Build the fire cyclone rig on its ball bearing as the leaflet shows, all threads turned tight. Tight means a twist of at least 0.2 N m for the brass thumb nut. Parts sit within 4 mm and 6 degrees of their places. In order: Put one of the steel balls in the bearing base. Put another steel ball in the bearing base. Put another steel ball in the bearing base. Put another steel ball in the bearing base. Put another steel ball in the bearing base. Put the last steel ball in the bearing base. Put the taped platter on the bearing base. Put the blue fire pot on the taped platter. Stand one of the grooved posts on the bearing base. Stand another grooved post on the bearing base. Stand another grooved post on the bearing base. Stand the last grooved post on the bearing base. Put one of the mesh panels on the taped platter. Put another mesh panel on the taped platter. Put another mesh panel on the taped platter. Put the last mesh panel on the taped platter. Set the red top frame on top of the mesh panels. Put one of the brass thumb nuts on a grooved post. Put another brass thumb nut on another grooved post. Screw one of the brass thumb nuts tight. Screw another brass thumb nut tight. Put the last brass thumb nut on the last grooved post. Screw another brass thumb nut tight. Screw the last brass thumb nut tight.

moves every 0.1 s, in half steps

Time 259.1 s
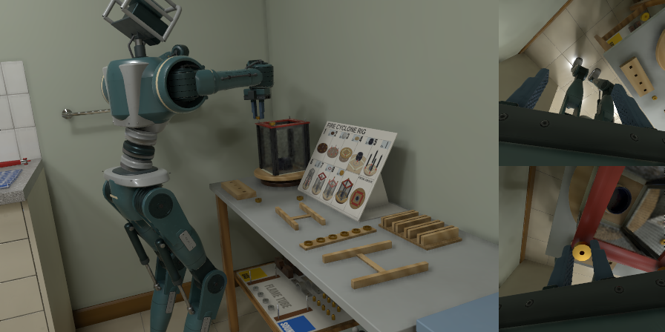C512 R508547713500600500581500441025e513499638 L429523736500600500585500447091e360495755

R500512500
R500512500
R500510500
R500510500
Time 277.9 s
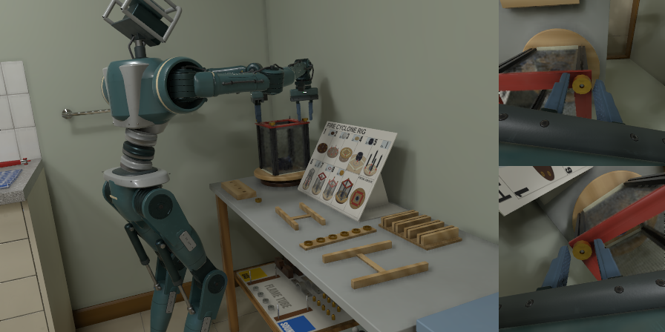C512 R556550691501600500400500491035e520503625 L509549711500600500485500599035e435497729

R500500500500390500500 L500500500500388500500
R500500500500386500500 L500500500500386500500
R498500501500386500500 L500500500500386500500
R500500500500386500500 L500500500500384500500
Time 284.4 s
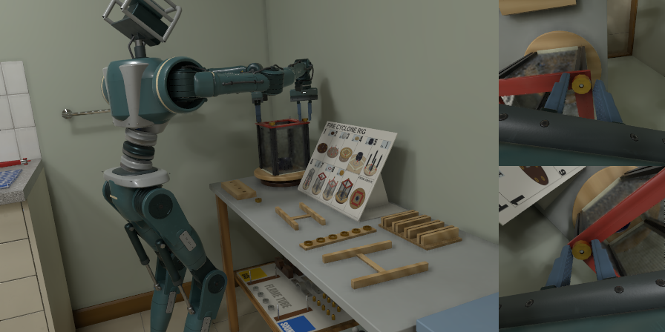C512 R556550691500600500401500511033e520504625 L509549711500600500500500600035e435497729

hold
hold
R500500500500492500500 L500500500499492498500
R500500500500452500500e501490498 L500500500499452498500
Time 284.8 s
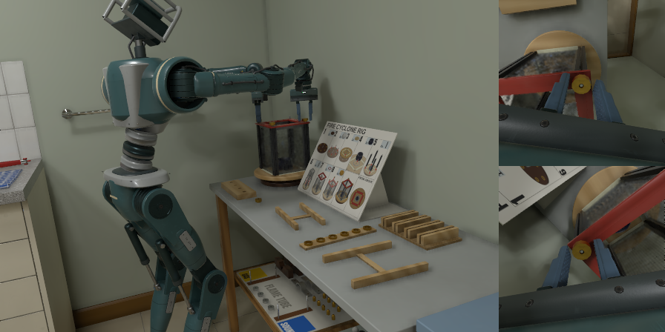C512 R556551691500600500400500508035e520504625 L509549711500600500498500600035e435497729

R500500500500410500500 L500500500500408500500
R500498500500390500500 L500500500500390500500
R500500500500386500500 L500500500500386500500
R500500500500386500500 L498500501500384500500
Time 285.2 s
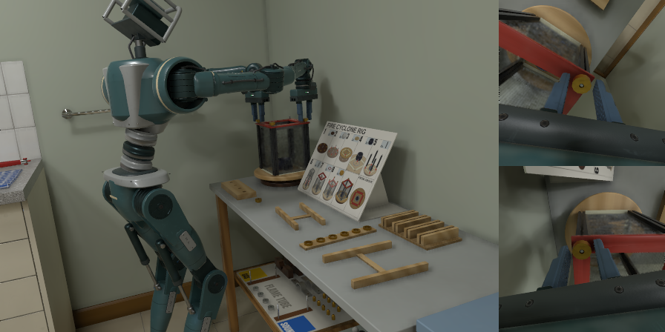C512 R556550691500600500422500438035e520503625 L509549712500600500430500571035e435497729

R500500500500384500500e499496498 L500500500500384500500
R498500501499384498500 L500500500500386500500
R500500500499386498500 L500500500500386500500
R500500500500386500500 L500502500500384500500
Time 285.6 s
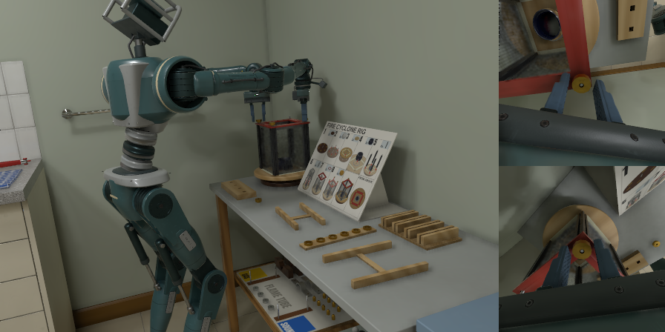C512 R556550691501600500497500400035e521502625 L509549712500600500400500492035e435497729

R500500500500386500500e502494501 L500500500500384500500
R500500500498384501500 L500500500500384500500
R500498500500386500500 L500498500500386500500
R500500500500386500500 L500500500499386498500
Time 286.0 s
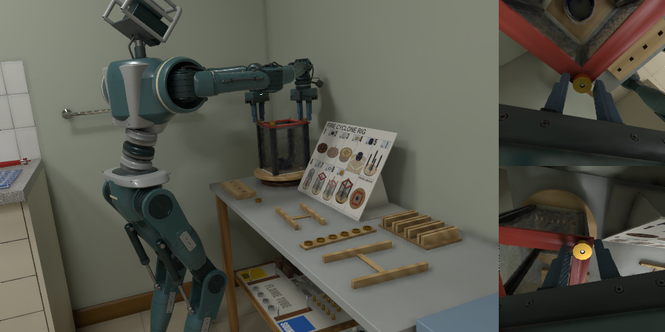C512 R556550691500600500574500432035e521502625 L509549712499600500441500419035e435497729

R501502498500386500500e501496498 L499500498500386500500
R500500500500384500500 L500500500500384500500
R500500500499386498500 L500500500500386500500
R498500501499386498500 L500500500500386500500
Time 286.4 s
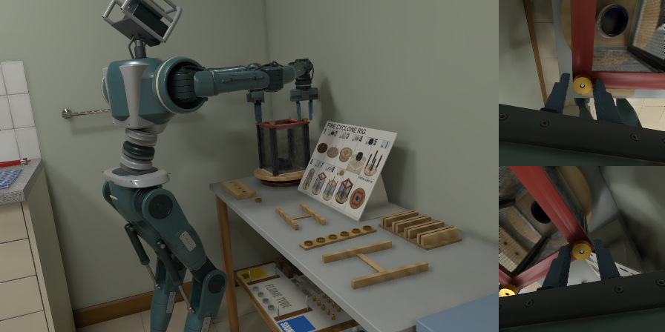C512 R556550691500600500599500512035e521501625 L509549711500600500523500403035e435497729

R500500500500384500500e501494498 L500500500500384500500
R500500500500384500500 L500500500500384500500
R500500500500386500500 L500500500500386500500
R500500500500386500500 L500500500500384500500
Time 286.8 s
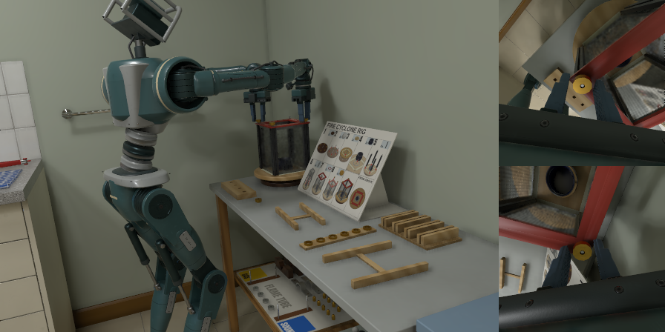C512 R556550691500600500555500583035e521501624 L509549711500600499589500454035e435497729

R500500500500384500500 L500500500500384500500
R500500500499384498500e500492500 L500500500500386500500e500498500
R500500500499386498500 L500500500500386500500
R500498500500386500500 L500500500500386500500
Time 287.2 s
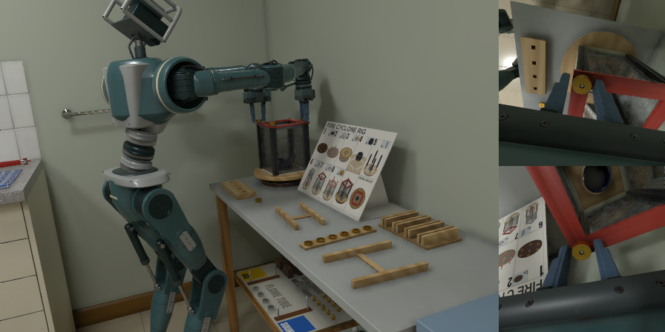C512 R556550691501600499473501596035e521500624 L509549711500600500592500539035e435496729

R500500500500394500500 L500500500500392500500
R500502500500434500500 L500500500500434500500
R500500500500476500500 L500500500500476500500
hold
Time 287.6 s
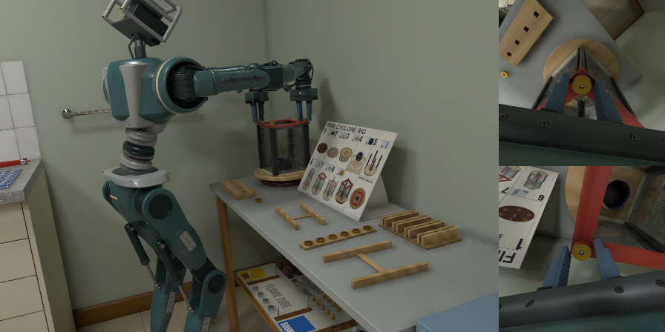C512 R556550691500600499429501570035e521500624 L509549711500600500561500579035e435496729

hold
hold
R502500501500500500465 L502500499500502500465
hold
R500500500
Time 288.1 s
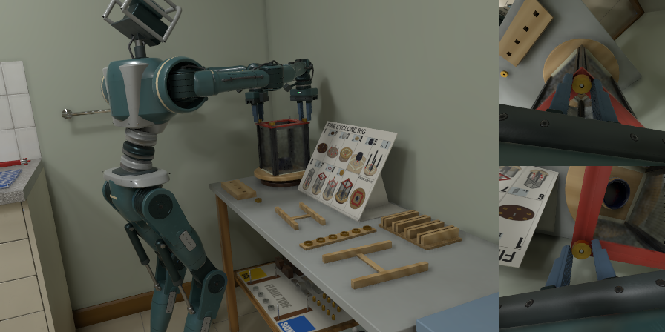C512 R556550691500600500429501570025e521500625 L509549711500600500561500579026e435496729

hold
R500500500500508500500 L501500502500508500500
R500500500500548500500 L501500502500548500500
R500500500500592500500e500496500 L500500500501590502500e499500498
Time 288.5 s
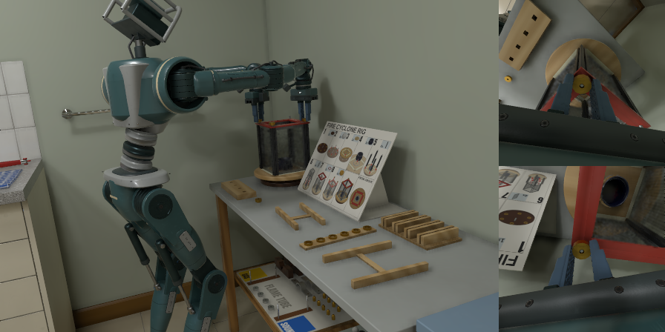C512 R556550691501600499440501580023e521501625 L509549712500600500573500569025e435496729

R500500500500610500500 L500500500501610502500
R500500500500614500500 L500500500500614500500
R498500501500616500500 L498500501500614500500
R498500501501616502500e501500502 L500500500500616500500
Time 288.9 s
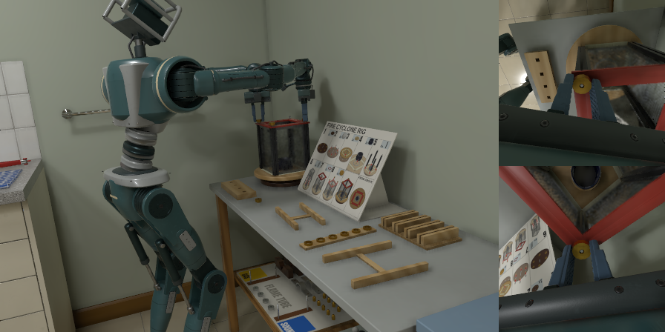C512 R556550691501600499520501598023e521501625 L509549712500600500600500492025e435496729

R498500501501616502500 L500500500500616500500
R500500500500614500500 L500500500500614500500
R498500501500614500500 L500500500500614500500
R498500501501614502500e502496499 L500500500500616500500
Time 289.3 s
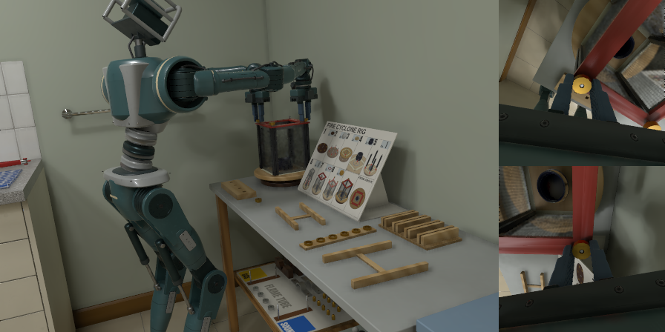C512 R556550691501600499588500548023e521501625 L509549712500600500558500419025e435497729

R500500500501614502500 L500500500500616500500
R500500500501616502500 L500500500500614500500
R500500500500616500500 L500500500500614500500
R498500501500614500500 L500500500502614499500
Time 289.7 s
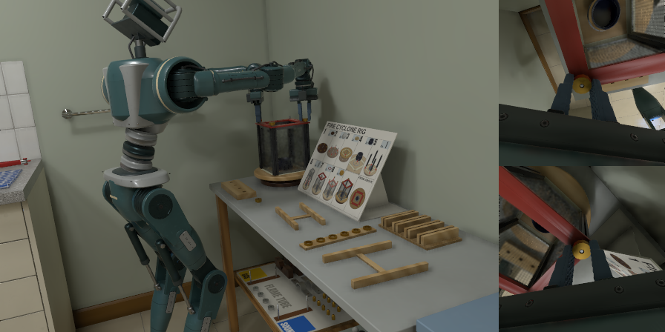C512 R556550691501600499594499465023e520501625 L509550711500600500476500403025e435497729

R498500501502616501500 L500500500502616499500
R500500500502614501500 L501500502500616500500
R500500500501614502500e499496498 L500500500500614500500
R501500502501616502500 L500500500500614500500
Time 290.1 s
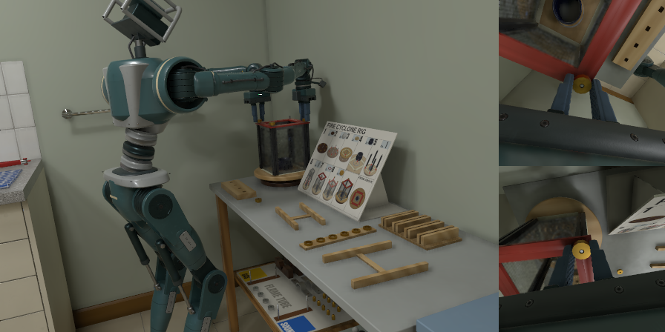C512 R556550691500600499534499406023e520502625 L509550711500600500411500455025e435497729

R500500500500616500500 L500500500500616500500
R500500500502614499500 L500500500500616500500
R500500500502616499500e503498495 L500500500500616500500
R500500500500616500500 L500500500500614500500
